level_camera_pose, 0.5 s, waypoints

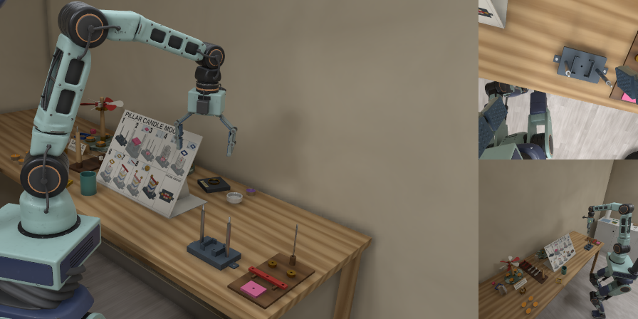R -67 497 1334, 0 100 0, 98 0 -19, 138. Base. Camera 798, 3 36 93, 100 -7 0
R483624584500600500598500481138 B500500500

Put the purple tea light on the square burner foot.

B518522493
